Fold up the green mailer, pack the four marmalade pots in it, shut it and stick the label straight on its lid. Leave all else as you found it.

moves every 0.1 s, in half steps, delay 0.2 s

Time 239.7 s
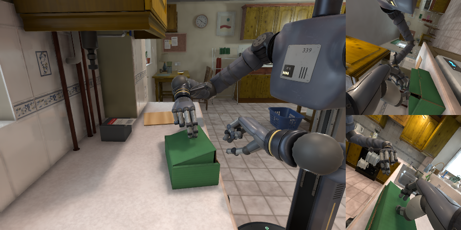C519 R513567398512591459493460409021t518529624i524564626m506565625r490540566l478539560e545554506 L535563369444568547494553416022t515472624i523435626m506434625r490460566l479461560e631562309

Rt500495501 L457504451494498466500
L449508457494498468500
Rt500496501 L464506472497498480500
L487502489498498492500
Rt499496501 L500500500
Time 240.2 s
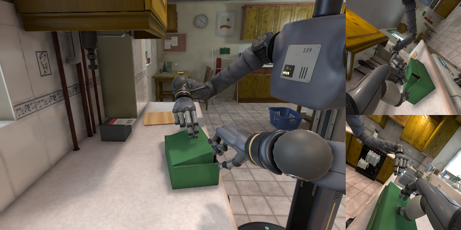C519 R513567398512591459493460409021t517529624i524564626m506565625r490540566l478539560e545554506 L525565357465583543510549413022t515472624i523435626m506434625r490460566l479461560e616555303

Rt498496501
R500506500
R504512500
R512522503t499496501
R516526503
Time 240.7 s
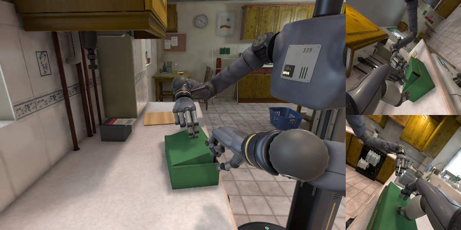C519 R513567398512591459493460409021t515529625i524564626m506565625r490540566l478539560e545554506 L525565357466584542511548413022t515472624i523435626m506434625r490460566l479461560e616555303

R518524503
R518526503
R518526503
R514528501t503495501
R508530500
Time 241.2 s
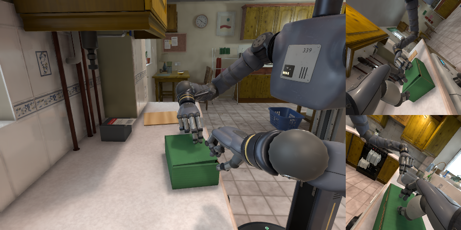C519 R518573399512591459493460409020t513530624i524564626m506565625r490540566l478539560e549556508 L525565357465584542511548413022t515472624i523435626m506434625r490460566l479461560e616555303

R504526500t503494501
hold
hold
Rt501490502
hold
Rt500489503e489484509
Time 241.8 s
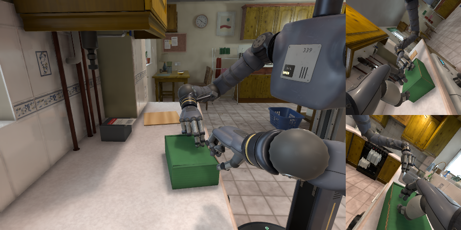C519 R519576400511591459493460409017t516533623i524564626m506565625r490540566l478539560e550557509 L525565357465584542511548413022t515472624i523435626m506434625r490460566l479461560e616555303

Rt500488503e473460520
R500514498e466446524
Rt500487502e467444522
Rt500487502e467444516
Rt500486502e469446512
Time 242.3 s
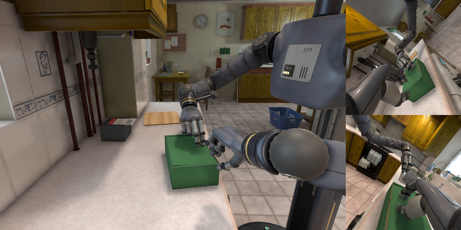C519 R519575399511591459493460409017t516532624i524564626m506565625r490540566l478539560e543546514 L525565357465584542511548413022t515472624i523435626m506434625r490460566l479461560e616555303

Rt500486502e471446508
Re474448504
Rt499486502e474448500
Re476452497
Rt499486503e478456495
